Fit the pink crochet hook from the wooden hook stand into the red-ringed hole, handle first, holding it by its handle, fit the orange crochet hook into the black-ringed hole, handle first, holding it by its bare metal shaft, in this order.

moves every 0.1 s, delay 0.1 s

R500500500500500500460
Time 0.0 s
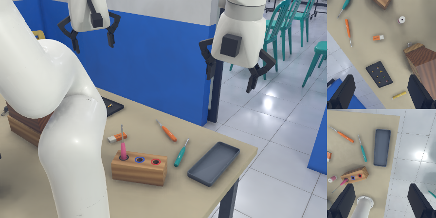C528 R540571408497599513585509448089e444501357 L453566456508600497409506459089e342500447

R495501500500498500460
R488502499500494500460
R474505498501486501500
R459509497501477502460
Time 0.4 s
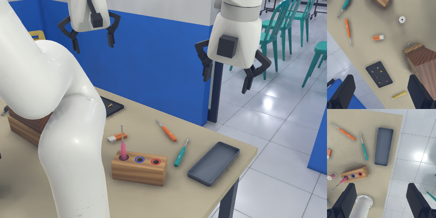C528 R533572407494599513591511460074e441502356 L453566456508600497409506459089e342500447

R451511497502471502464
R451512497503470502500
R453513497503470502500
R457513498504470502500e479512480
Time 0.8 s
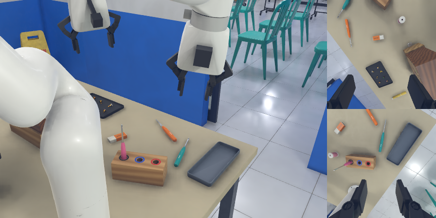C528 R515577406488598513599513497043e429507348 L453566456508600497409506459089e342500447

R460513498504470502500e484511481
R464513498505471502500
R467513498505471502500
R470514498506471503500
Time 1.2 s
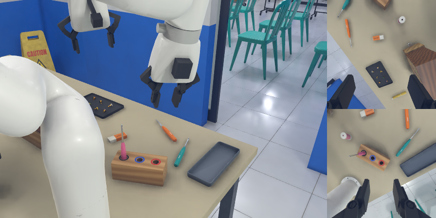C528 R500582406481597513591513539042e424511339 L453566456508600497409506459089e342500447

R474514499507470503500
R477514500507471502500e504502485
R481514500508471502500e506500487
R483516500508471502500e510498489
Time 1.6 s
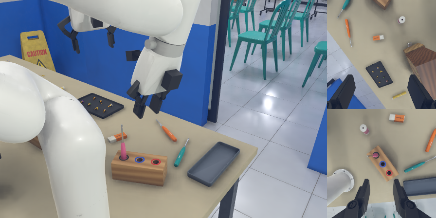C528 R490588406472595512567510574042e425512332 L453566456508600497409506459089e342500447

R487515500508474502500
R491513501508477502500
R495510501507482502500
R497507500504488501500
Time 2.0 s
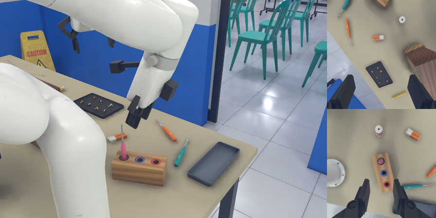C528 R486594406465593512538502592042e430510329 L453566456508600497409506459089e342500447

R499503500502494500500
R499502500501498500500
hold
R500500500
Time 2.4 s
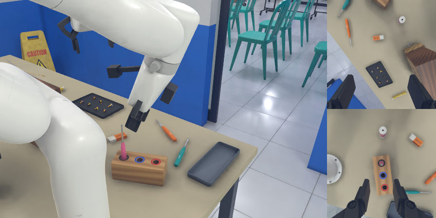C528 R486595406465593512533500594042e431510329 L453566456508600497409506459089e342500447

R500499500500500500500
R500501500
R498508501
R496517501
R493527502
R491533503
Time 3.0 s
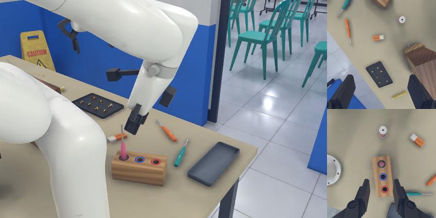C528 R485599406464593512533500595042e433509329 L453566456508600497409506459089e342500447

R489536503e509493508
R489535504
R490531503
R492524502
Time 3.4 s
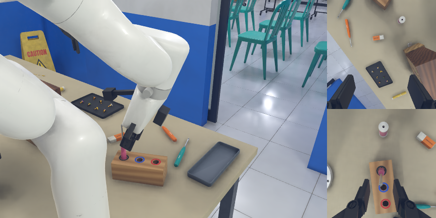C528 R480613408464593512532501595042e439505333 L453566456508600497409506459089e342500447

R494515502
R496509501
R498504501
hold
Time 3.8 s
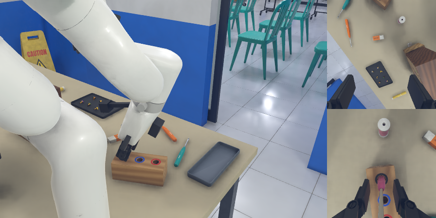C528 R478619408464593512533500595042e441504335 L453566456508600497409506459089e342500447

hold
R501500500500500500460
R501500500500500500460
R500500500500500500460
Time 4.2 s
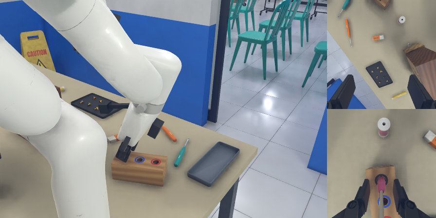C528 R478620408464593512533500595040e441504335 L453566456508600497409506459089e342500447

R500500500500500500460
hold
hold
hold
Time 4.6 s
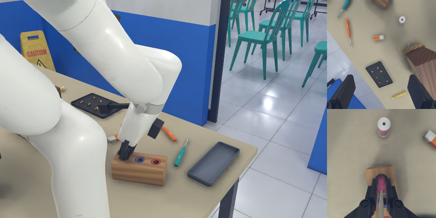C528 R478620408464593512532500595013e441504335 L453566456508600497409506459089e342500447

hold
hold
R500498500
R500494500
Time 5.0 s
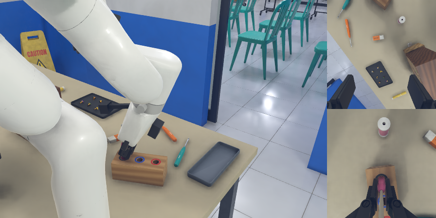C528 R478619408464593512532500595013e441504335 L453566456508600497409506459089e342500447

R500488500
R500481500
R500475500
R500471500
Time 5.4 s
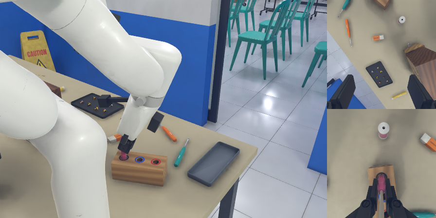C528 R478612408465593512533500594013e436507330 L453566456508600497409506459089e342500447

R506472499
R514475498e494502503
R522483496e501495512
R528490495e508491516
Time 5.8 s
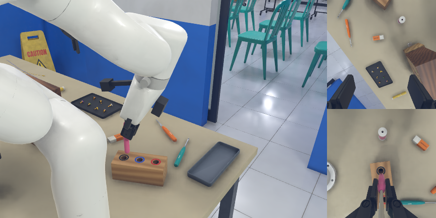C528 R483602408465593513533500595013e433509329 L453566456508600497409506459089e342500447

R530498494e514488518
R531502494e516488518
R528506494
R524510496
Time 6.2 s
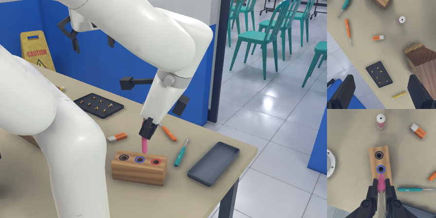C528 R495602405464593512532500595013e440504337 L453566456508600497409506459089e342500447

R515512497
R508509499
R503505499
hold
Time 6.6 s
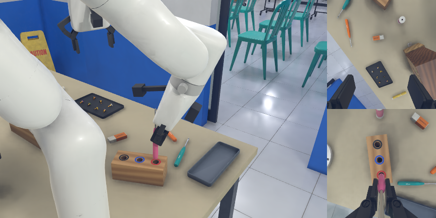C528 R500606404464593512532500595013e444502340 L453566456508600497409506459089e342500447

R500501500
hold
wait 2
R500502500
R499504500
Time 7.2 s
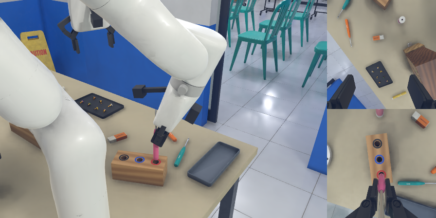C528 R500607404464593512533500595013e444502340 L453566456508600497409506459089e342500447

R499506499
R500506500
R500506500
R500505500
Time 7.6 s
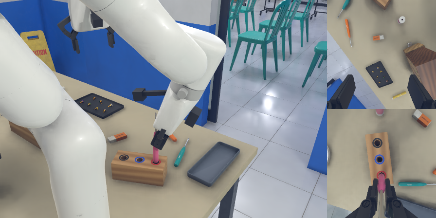C528 R500609404464593512533500595013e446501341 L453566456508600497409506459089e342500447

R500505500
R500506500
R500506500
R500505500
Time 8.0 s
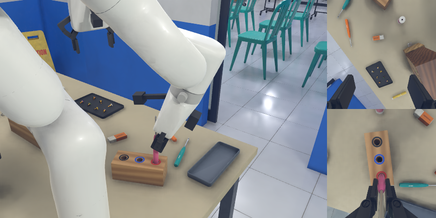C528 R500611404464593512533500595013e447501342 L453566456508600497409506459089e342500447

R500505500
R500505500
R500505500
R500505500
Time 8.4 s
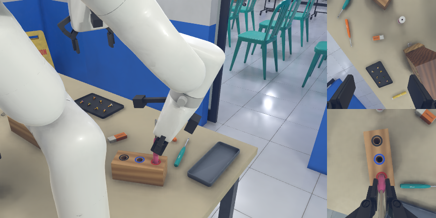C528 R500613404464593512532500595013e449500343 L453566456508600497409506459089e342500447

R500506500
R500505500
R500505500
R500506500
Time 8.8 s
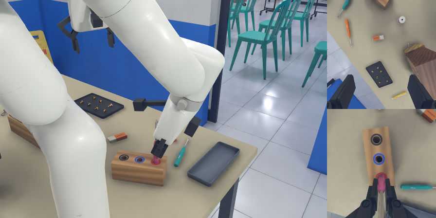C528 R500616404464593512532500595013e450500344 L453566456508600497409506459089e342500447

R500506500
R500505500
R500505500
R500505499
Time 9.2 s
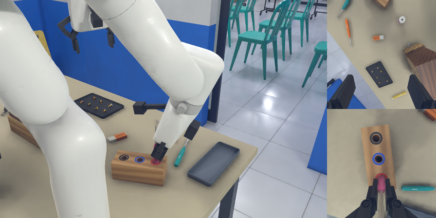C528 R500618404464593512533500595013e452499345 L453566456508600497409506459089e342500447

R500504500
R500503500
R500502500
R500502500
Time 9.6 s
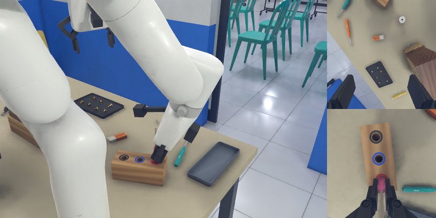C528 R500619404464593512532500595013e453499346 L453566456508600497409506459089e342500447

R500502500
R500500500
hold
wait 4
R500500500500500500540 L503505505499500499460
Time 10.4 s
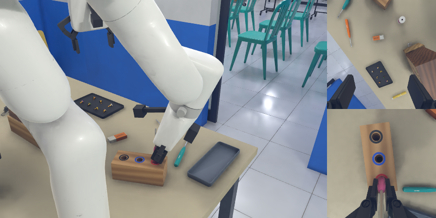C528 R500620404464593512532500595013e453499346 L453566456508600497409506459089e342500447

R500500500500500500540 L508511511497500499460
R500499500500500500540 L515523523493500498460
R500499500500500500540 L521530530490500496460
R501498500500500500540 L524535536489499495460
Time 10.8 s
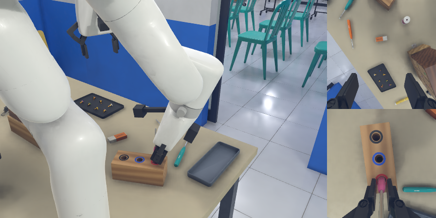C528 R500619404464593512533500595027e453499345 L459574464511599489409505459071e348501449

R501497500500500500540 L526536535488500494461
R503493499500500500540 L526538534487500493500
R505488498500500500540 L526538533486499493500
R509475497500500500536 L527539531485499493500
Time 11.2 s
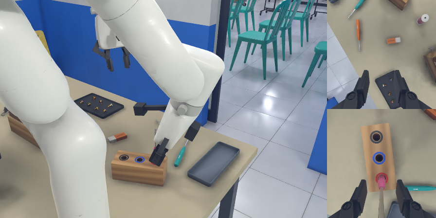C528 R501617403465593512533500595062e451499344 L470589478518594471410505457035e362508457

R511465496 L527540529484500492500
R512458497 L527542527482500492500
R510458496 L527542524480500491500
R510456497 L527543518477500490500
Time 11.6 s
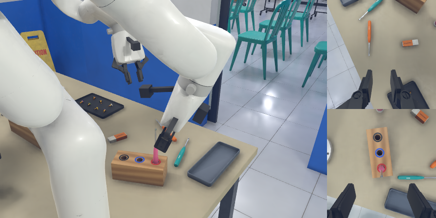C528 R505601402465593512533500595089e445502340 L481605489527582450410503457032e375522471

R509457497 L526542512476499489500
R508460498 L522537504476499490500
R505467498 L517526497479500491500
R503476499e498500502 L511516494485500493500
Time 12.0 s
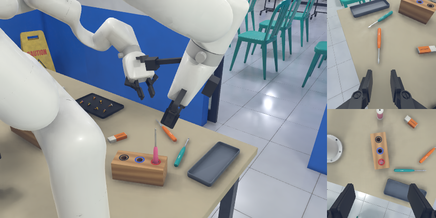C528 R508585401465593512533500595089e442503338 L490620491536558427410500456032e382545486

R502484500 L506510495490500495500
R501493500 L503503496
hold
L500500499
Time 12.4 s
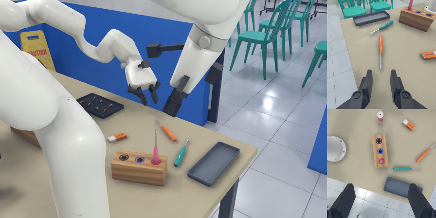C528 R509581401465593512533500595089e442503338 L491623490538550422410500456032e383550488

hold
hold
hold
L503503494
L507507488
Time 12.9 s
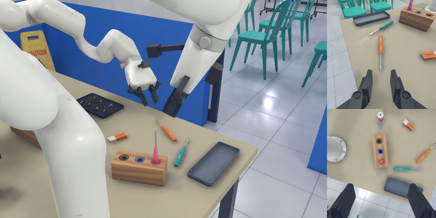C528 R509581401464593512532500595089e442503338 L491623490538550422410500456032e383550488

L511512479
L513515477
L514516475
L514517474
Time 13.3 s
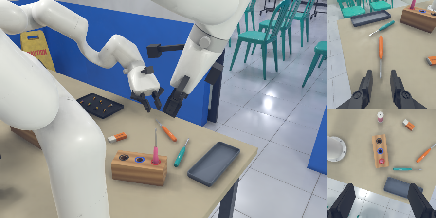C528 R509581401464593512532500595089e442503338 L496628482538550422410500456032e386554485

L511514478
L509510483e507505491
L506507489e506503492
L504505491
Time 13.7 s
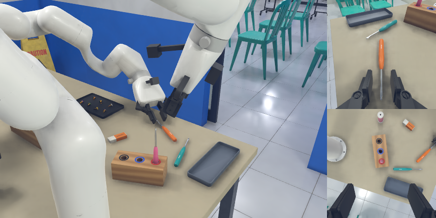C528 R509581401464593512532500595089e442503338 L500634472538550422410500457032e389556482

L501503499
hold
L500500499
hold
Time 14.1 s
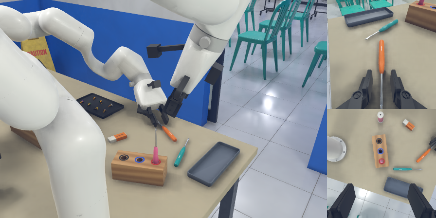C528 R509581401464593512532500595089e442503338 L501634472538550422410500456032e390557481

L500500500
L500500500500500500467
hold
hold
hold
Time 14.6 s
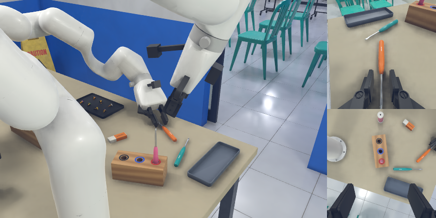C528 R509581401464593512532500595089e442503338 L501634472538550422410500456020e390557481

hold
hold
hold
hold
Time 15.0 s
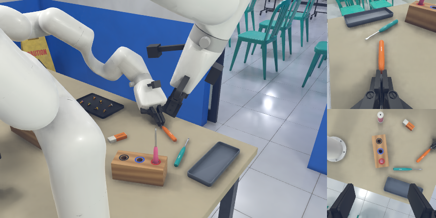C528 R509581401464593512532500595089e442503338 L501634472538550422410500456003e389557481

hold
hold
L500497500
L500491500
L500478499502501498500
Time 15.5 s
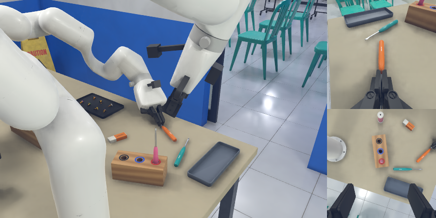C528 R509581401464593512532500595089e442503338 L501633472538550422410500456003e389556481

L499465498505502495500
L498456494511504491500
L495456490517507487500
L493459482521509484500
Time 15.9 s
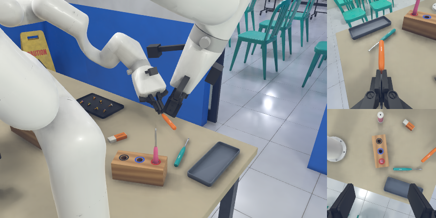C528 R509581401464593512532500595089e442503338 L500617469541556428409517462003e384539478

L491465478523510483500
L489471475523510484500
L488475473523511485500
L487477470524512486500
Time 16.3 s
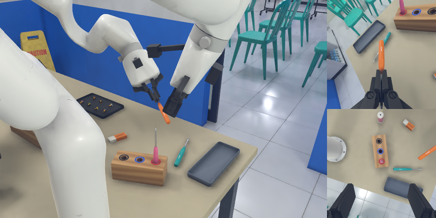C528 R509581401464593512532500595089e442503338 L495604460546567441413547486003e375521468

L486480468524513487500
L486482465524514488500
L485484465525514489500
L485485465525514490500
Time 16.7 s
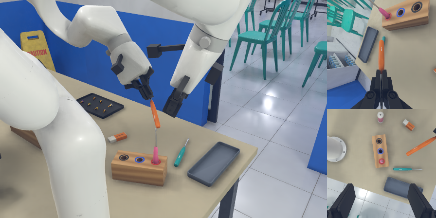C528 R509581401464593512532500595089e442503338 L488596444549577459426562526003e365510457

L485486464525514491500
L484489464525515493500
L485489464525515494500
L485491465524516495500
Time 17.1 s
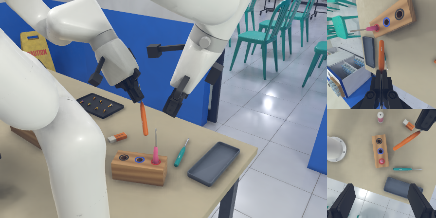C528 R509581401464593512532500595089e442503338 L483592432551582474440555557003e357505448

L485492466525516496500
L485494467525517497500
L486495468525517498500
L487499473525517500500
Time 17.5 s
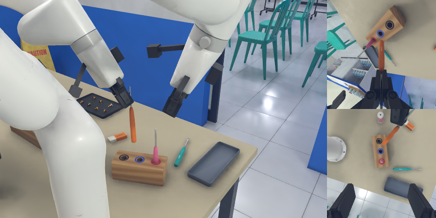C528 R509581401464593512532500595089e442503338 L476589416551586494462529588003e351502442

L489502476525517501500
L491507481522515502500
L494512486516511502500
L496516493510507502500
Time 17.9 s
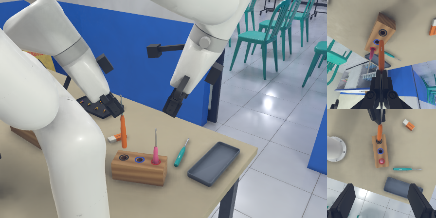C528 R509581401464593512532500595089e442503338 L472592409550586509479502598003e352503439

L498515496
L500510498
L500506500
hold
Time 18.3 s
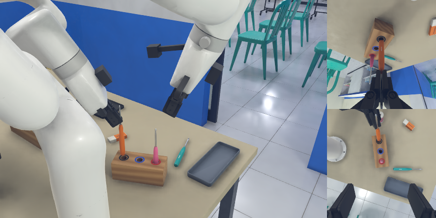C528 R509581401464593512532500595089e442503338 L472596409549586510481500598003e354504438

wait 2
L500501500
L501503501
L502505501
L501505501
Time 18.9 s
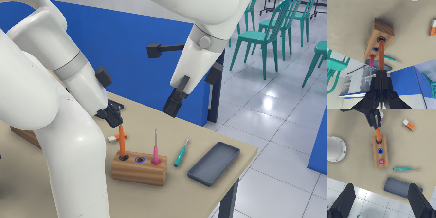C528 R509581401464593512532500595089e442503338 L472597409549587510481500598003e355504438

L501505500
L500506500
L500507500
L500506500
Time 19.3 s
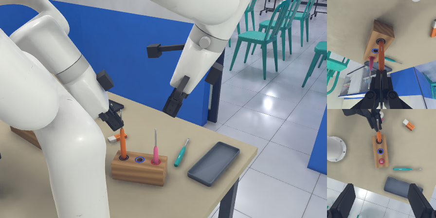C528 R509581401464593512532500595089e442503338 L473599409550586509481500598003e356504438

L499507500
L500506500
L500506500
L500506500e502501495
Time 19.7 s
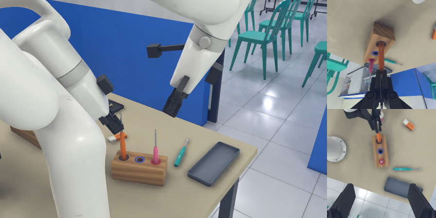C528 R509581401464593512532500595089e442503338 L473602409549586509481500598003e357505438

L500505500
L500506500
L500507500
L500506500
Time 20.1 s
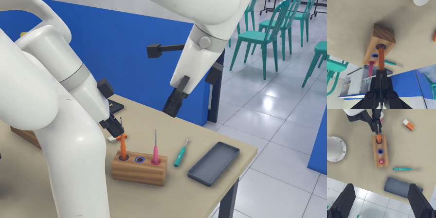C528 R509581401464593512532500595089e442503338 L473604409549586509481500598003e358506436

L500506500
L500505500
L500506500
L500506500
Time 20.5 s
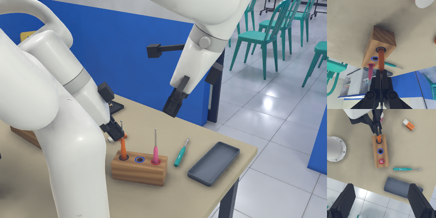C528 R509581401464593512532500595089e442503338 L473607409549586509481500598003e359506436

L500506500
L500504500
L500502500
L500502500
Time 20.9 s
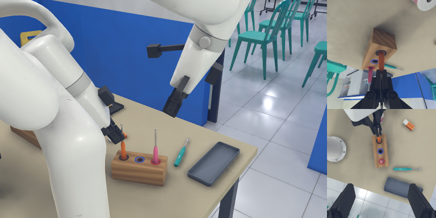C528 R509581401464593512532500595089e442503338 L473609409549586509481500598003e360507435

L500502500
L500503500
hold
L500500500
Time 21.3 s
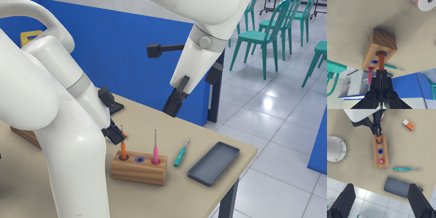C528 R509581401464593512532500595089e442503338 L473609409550586509481500598003e361507435

hold
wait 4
L499499500500500500540
L499498500500500500540
L498498500500500500540
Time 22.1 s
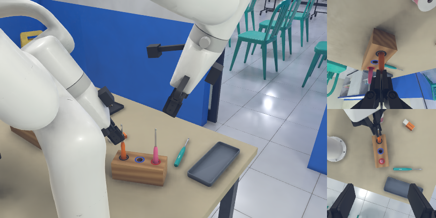C528 R509581401464593512532500595089e442503338 L472609409549586509481500598003e360507435

L498497500500500500540
L496494499500500500540
L494488498500500500540
L489477497500500500540
